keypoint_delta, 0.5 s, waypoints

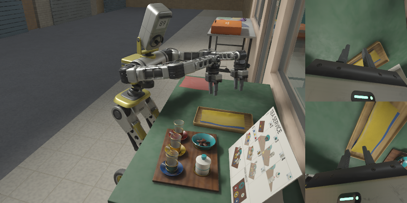R 373 618 1335, 7 99 -16, 36 -17 -92, 38. L 550 618 1406, 6 99 -16, 36 -17 -92, 38. Base. Camera 755, 0 45 89, 100 0 0

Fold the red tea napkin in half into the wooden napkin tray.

R501500501 L500500501 B494500629
